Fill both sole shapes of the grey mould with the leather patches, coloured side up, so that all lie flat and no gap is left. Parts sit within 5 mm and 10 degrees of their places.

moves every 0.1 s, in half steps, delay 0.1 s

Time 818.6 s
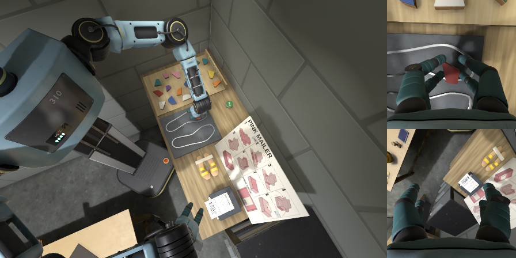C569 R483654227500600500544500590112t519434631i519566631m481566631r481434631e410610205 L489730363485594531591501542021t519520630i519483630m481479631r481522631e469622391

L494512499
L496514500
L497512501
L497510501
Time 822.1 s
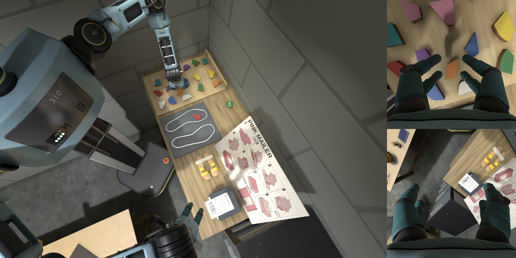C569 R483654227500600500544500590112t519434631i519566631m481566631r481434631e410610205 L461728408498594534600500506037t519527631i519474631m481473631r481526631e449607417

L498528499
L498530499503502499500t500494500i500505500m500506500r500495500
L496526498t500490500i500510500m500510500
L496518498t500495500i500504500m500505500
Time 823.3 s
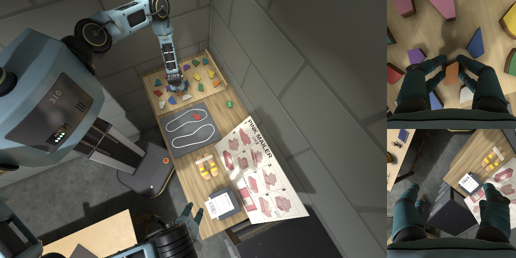C569 R483654227500600500544500590112t519434631i519566631m481566631r481434631e410610205 L461735408498594534600500505015t519515630i519485630m481481631r481521631e452612413

L512446470495528502500t500499500
L526440439489554503500
L540450415488578505500
L549464397486592504500
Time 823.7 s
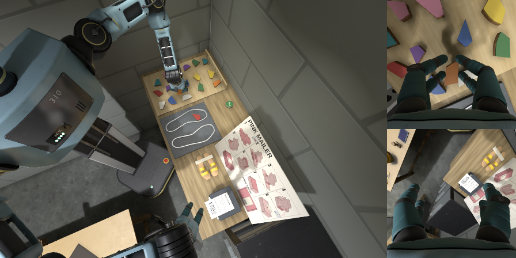C569 R483654227500600500544500590112t519434631i519566631m481566631r481434631e410610205 L465726401503595530599501485013t519514630i519486630m481481631r481521631e449606417

L553480390490600501500
L552490387492600498500
L549496385497600494500e537528470
L544502385500598491500e542530464
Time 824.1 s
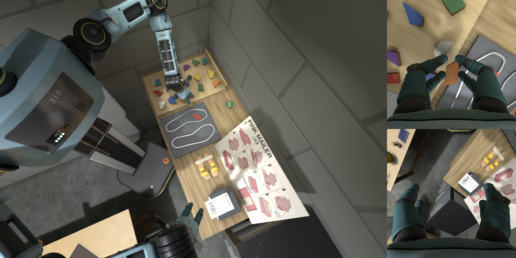C569 R483654226500600500544500590112t519434631i519566631m481566631r481434631e410610205 L475723382517597518573500432012t519514630i519486630m481481631r481521631e451607415

L541506390504592488500e547534455
L535514398505584487500e546532452
L525524420506564489500e539534453
L516532445504544493500
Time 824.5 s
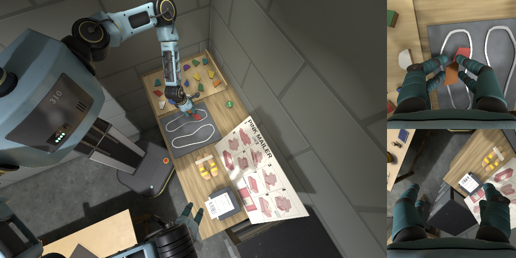C569 R483654226500600500544500590112t519434631i519566631m481566631r481434631e410610205 L482725362531595507526499403012t519514630i519486630m481481631r481521631e459613408

L506528472502522496500
L501518489
hold
hold
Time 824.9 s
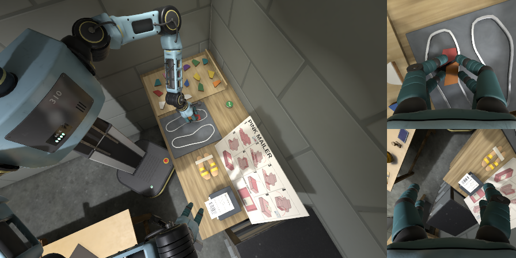C569 R483654226500600500544500590112t519434631i519566631m481566631r481434631e410610205 L484729357533594504511500401012t519514630i519486630m481481631r481521631e462618402

hold
hold
L498504499503502499500
L498508499507506499500
L496512498512506499500
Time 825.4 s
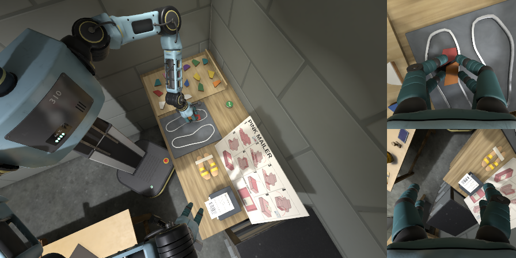C569 R483654226500600500544500590112t519434631i519566631m481566631r481434631e410610205 L484730357534594504511500401012t519514630i519486630m481481631r481521631e463618402

L496512498511504501500
L497510496
L500508500504500500500
L500508500
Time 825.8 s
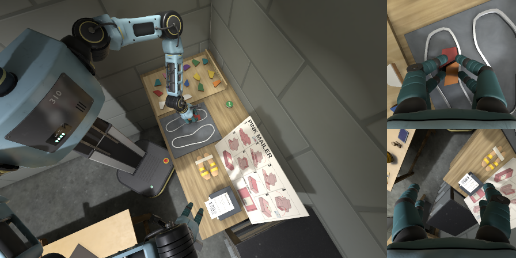C569 R483654226500600500544500590112t519434631i519566631m481566631r481434631e410610205 L484732357533594509508506401012t519514630i519486630m481481631r481521631e464620399

L497506501
Lt500503500i500498500m500503499r500497499
Lt500508501i500493501m500498500r500501500
L498500499t500511501i500489501m500494500r500504500
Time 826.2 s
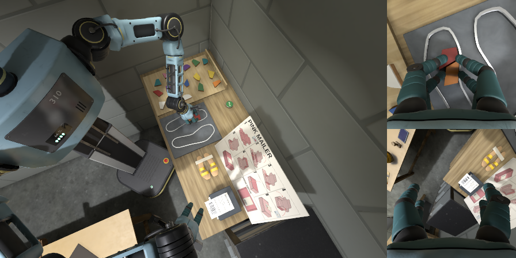C569 R483654227500600500544500590112t519434631i519566631m481566631r481434631e410610205 L484733357534594510508507401013t519515630i519486630m481481631r481521631e465621398

Lm500493500r500505500
hold
Lm500498500r500502500
hold
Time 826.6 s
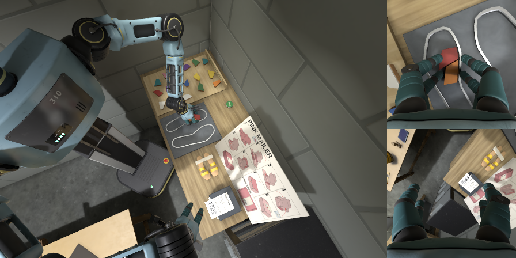C569 R483654226500600500544500590112t519434631i519566631m481566631r481434631e410610205 L484734357533594510509507401033t519525631i519476631m481475631r481525631e465621398

hold
hold
L497478501498496499500
L493460508496488500500
L480448537488458501500
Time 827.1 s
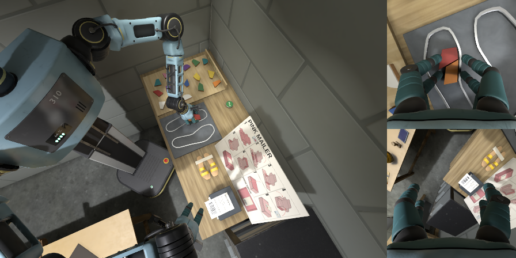C569 R483654226500600500544500590112t519434631i519566631m481566631r481434631e410610205 L484733357533594510509507401034t519525631i519475631m481474631r481526631e464621399

L466452568481426501500t500503500i500497500m500497500r500503500
L449462598477400501500
L440472611477390501500
L432482618479388500500r500501500
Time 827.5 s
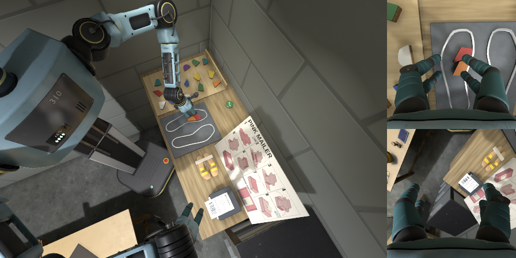C569 R483654226500600500544500590112t519434631i519566631m481566631r481434631e410610205 L479725367529595512545498411038t519527631i519473631m481473631r481527631e458613409

L429488618484388500500
L423492620488392501500
L420494623493394501500
L418496626497400501500
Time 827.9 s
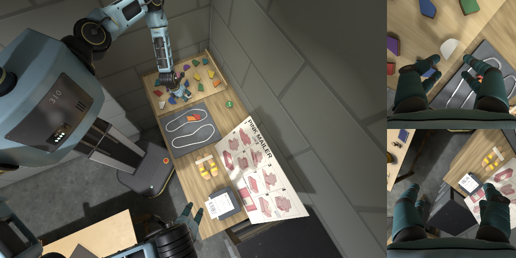C569 R483654227500600500544500590112t519434631i519566631m481566631r481434631e410610205 L467722388518597517591490460040t519528631i519472631m481472631r481528631e447604418

L416500630502408501500e456464522
L416502634509424505500e461474517
L415506636510442510500e474478511
L421510633513464514500e496488500
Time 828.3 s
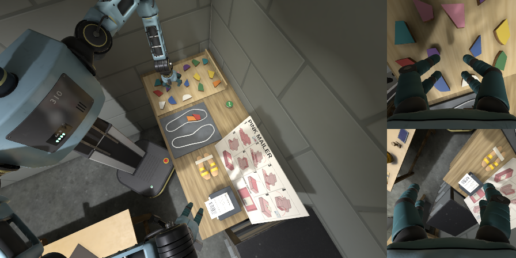C569 R483654227500600500544500590112t519434631i519566631m481566631r481434631e410611205 L452722412506597524598490516040t519528631i519472631m481472631r481528631e439597422

L431514624513482518500
L448522597509494516500
L463526569507500513500
L478524536
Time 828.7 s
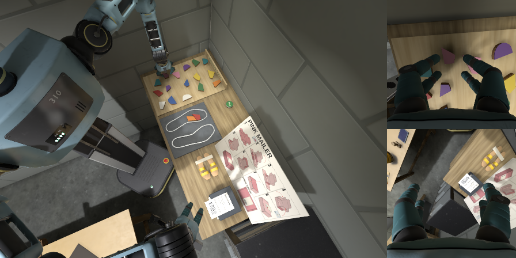C569 R483654227500600500544500590112t519434631i519566631m481566631r481434631e410610205 L440725434492595530595498532040t519528631i519472631m481472631r481528631e439596422

L490518515504500502500
hold
hold
L496500500
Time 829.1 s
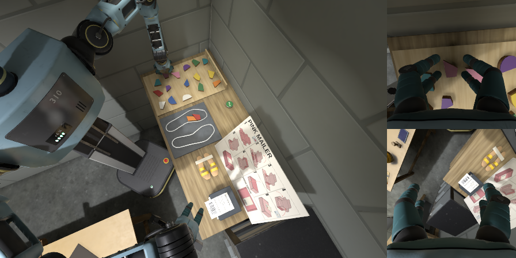C569 R483654227500600500544500590112t519434631i519566631m481566631r481434631e410610205 L437729439489594532595500532040t519528631i519472631m481472631r481528631e442600421

hold
hold
hold
L498508499
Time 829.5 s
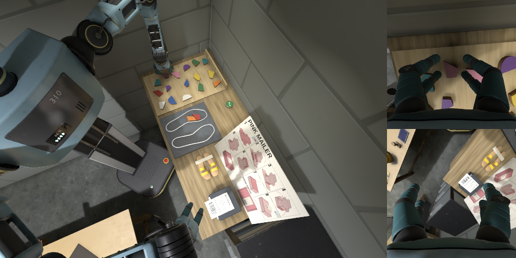C569 R483654227500600500544500590112t519434631i519566631m481566631r481434631e410610205 L437729439489594532595500532040t519528631i519472631m481472631r481528631e442600421

L498518499
L498528499
L499530497t500495500i500505500m500506500r500495500
L496526498i500510500m500510500
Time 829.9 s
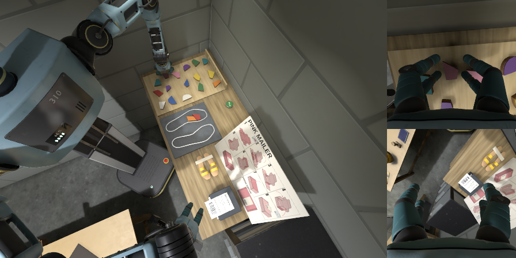C569 R483654227500600500544500590112t519434631i519566631m481566631r481434631e410610205 L437732439490594532595500532040t519528631i519472631m481472631r481528631e443603420

L496518498t500495500i500506500m500505500r500495500
Lt500495500i500504500m500505500r500495500
Lt500495500i500503500m500501500r500495500
Lt500498499m500504499r500497499
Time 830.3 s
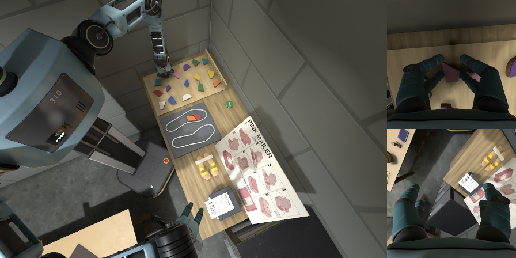C569 R483654227500600500544500590112t519434631i519566631m481566631r481434631e410610205 L437735439489594532595500532026t519522631i519479631m481478631r481523631e446607418

Lt500499499i500504499m500505498r500495498
hold
L497498501m500505499
L498480499r500496499
L499462493499494497500
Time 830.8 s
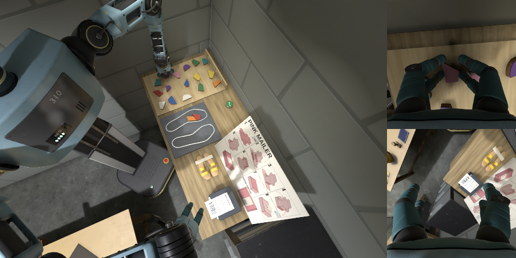C569 R483654227500600500544500590112t519434631i519566631m481566631r481434631e410610205 L437735439489594532595500532021t519520630i519483630m481479631r481522631e446607418

L506450469496464486500
L513450443492432473500
L521462420489406467500
L527474408488392464500
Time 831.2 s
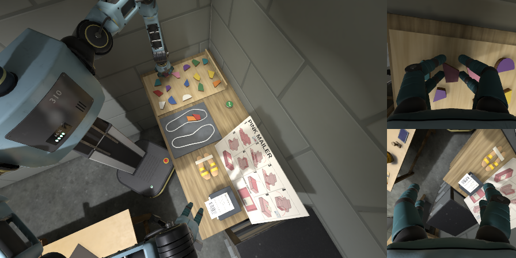C569 R483654227500600500544500590112t519434631i519566631m481566631r481434631e410610205 L439727432491596527583492555020t519520630i519483630m481479631r481523631e441599421

L531484401484386466500
L532490399482384470500
L535494398479384475500
L539496398477386479500
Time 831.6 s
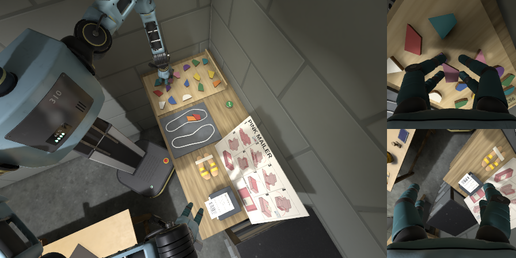C569 R483654227500600500544500590112t519434631i519566631m481566631r481434631e410610205 L445724415497599514526487596020t519520630i519483630m481479631r481523631e437596423

L542496398477386483500
L545496399475386487500
L548496399475384491500
L552498401473384495500
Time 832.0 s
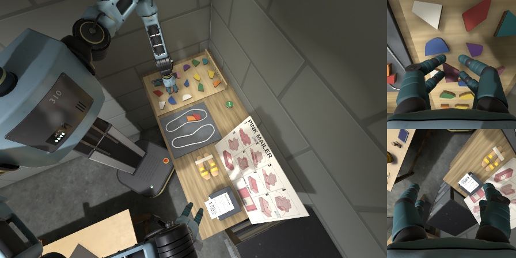C569 R483654227500600500544500590112t519434631i519566631m481566631r481434631e410610205 L453724397502600500457501590020t519520630i519483630m481479631r481523631e438598422

L554498404471384498500
L555498407470386502500
L556500410467386507500
L557502412465388510500
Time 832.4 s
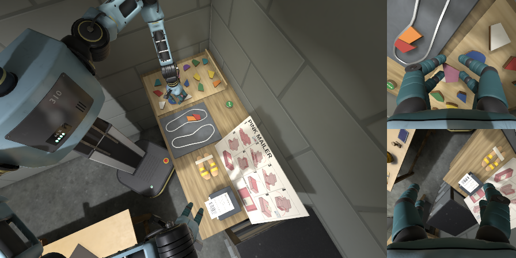C569 R483654227500600500544500590112t519434631i519566631m481566631r481434631e410610205 L464724379508599486409513539020t519520630i519483630m481479631r481523631e443602420

L557506420466392513500
L553510428469402515500
L541520445474422513500
L525526461481446510500
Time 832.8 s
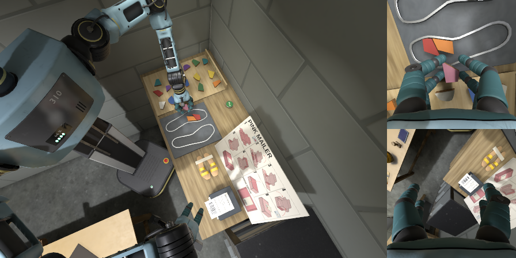C569 R483654227500600500544500590112t519434631i519566631m481566631r481434631e410610205 L474725365513595473404506474020t519520630i519483630m481479631r481523631e450606416

L511524479488470505500
L502516492
L498508499
L498502499500498500500
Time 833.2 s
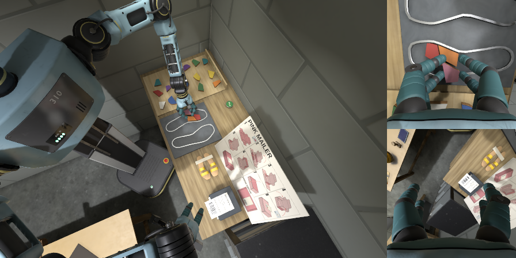C569 R483654227500600500544500590112t519434631i519566631m481566631r481434631e410610205 L477730361515594469410500457020t519520630i519483630m481479631r481523631e454611412

hold
hold
hold
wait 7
L496502498504498493500
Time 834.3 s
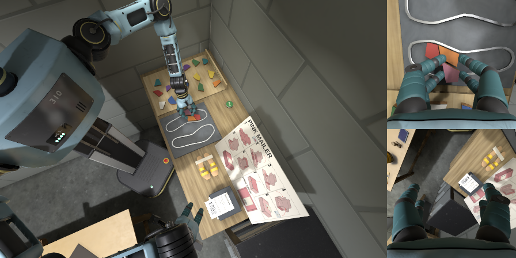C569 R483654227500600500544500590112t519434631i519566631m481566631r481434631e410610205 L477730361515594469410500456020t519520630i519483630m481479631r481523631e454611412

L495506497508496486500
L493510496510496481500
L496512495509496480500
L502510492506498485500
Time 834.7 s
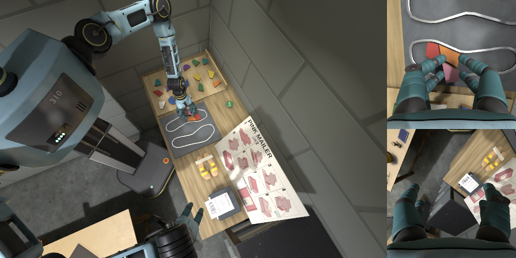C569 R483654227500600500544500590112t519434631i519566631m481566631r481434631e410610205 L477731361521594473411507455020t519520630i519483630m481479631r481523631e453613412

L507508490
L506506494
L502508496
Lt500502500i500498500m500502499r500498499
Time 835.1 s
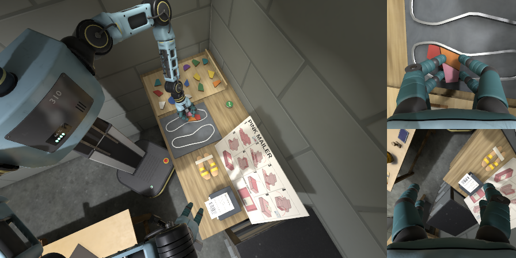C569 R483654227500600500544500590112t519434631i519566631m481566631r481434631e410610205 L478733360527593476412514454020t519520630i519483630m481479631r481523631e454616411

L496502500t500505501i500493501m500497500r500502500
Lt500507501i500490501m500494500r500504500
Lm500494500r500504500
hold
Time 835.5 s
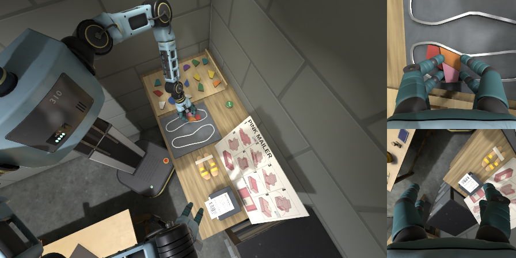C569 R483654227500600500544500590112t519434631i519566631m481566631r481434631e410610205 L478734360527593476412514454029t519524631i519478630m481477631r481524631e454616411

Lm500498500
Lt500501500
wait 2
L498480499
L493462501502506501500
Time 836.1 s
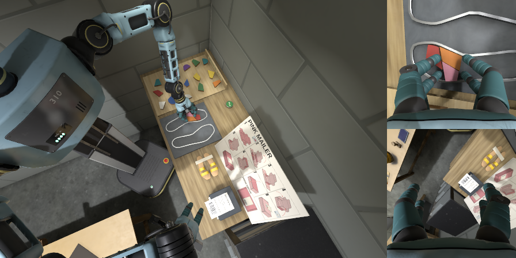C569 R483654227500600500544500590112t519434631i519566631m481566631r481434631e410610205 L478734360527593476412514454038t519527631i519473631m481473631r481527631e454616411

L472448505512532502500
L448446513522562505500t500506500i500493500m500494500r500506500
L423458520527588508500t500511500i500489500m500489500r500511500
L411472525528602511500m500490500
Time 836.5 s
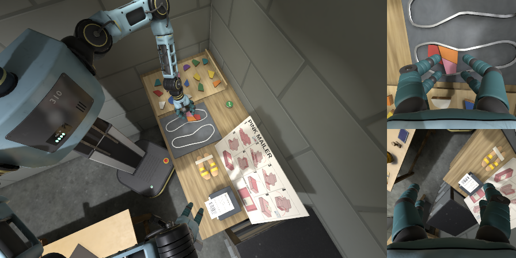C569 R483654227500600500544500590112t519434631i519566631m481566631r481434631e410610205 L474726361523595478406515470040t519528631i519472631m481472631r481528631e451610414

L408484527525610513500t500506500
L408492532521612516500
L410496535515612519500
L409500537509612521500
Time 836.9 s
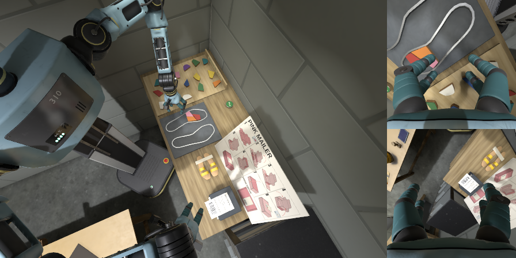C569 R483654227500600500544500590112t519434631i519566631m481566631r481434631e410610205 L459722366504599485407509535059t519538631i519463631m481463631r481537631e448605417

L412502541503612524500
L414506542499612527500
L421510541495606527500
L430514537490596527500
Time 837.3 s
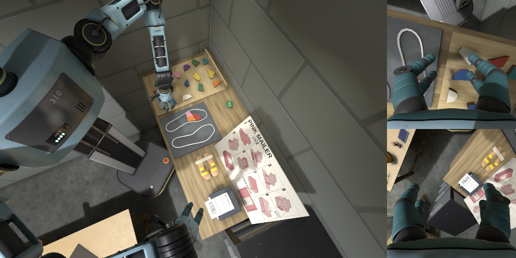C569 R483654227500600500544500590112t519434631i519566631m481566631r481434631e410610205 L443723374483598493450497586059t519538631i519463631m481462631r481538631e446604418

L447522530489574521500
L463528523491554516500
L478526511495530509500
L488518505
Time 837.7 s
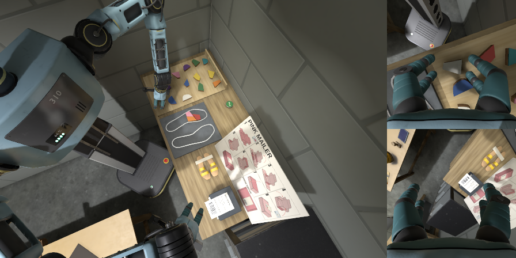C569 R483654227500600500544500590112t519434631i519566631m481566631r481434631e410610205 L433726380468595500497499600059t519538631i519463631m481462631r481538631e448607417

hold
hold
L498500499500500500500
hold
hold
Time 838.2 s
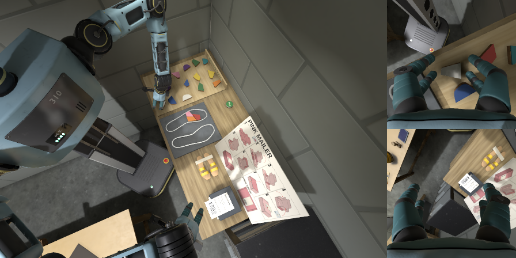C569 R483654227500600500544500590112t519434631i519566631m481566631r481434631e410610205 L431729381466594501503500600059t519538631i519463631m481462631r481538631e449609416

L498498499
hold
L498500499
L498508499
L496518498
